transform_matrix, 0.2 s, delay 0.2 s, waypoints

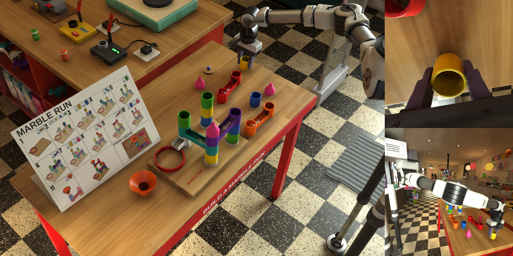R 752 -340 34, 0 0 -100, 97 -23 0, 41. Base. Camera 317 968 1145, 31 -59 -74, -89 -46 0
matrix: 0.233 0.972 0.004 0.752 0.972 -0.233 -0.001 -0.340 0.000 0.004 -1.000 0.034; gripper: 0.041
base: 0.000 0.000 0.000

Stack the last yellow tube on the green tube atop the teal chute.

matrix: 0.226 0.974 0.002 0.763 0.974 -0.226 0.000 -0.288 0.000 0.002 -1.000 0.101; gripper: 0.031
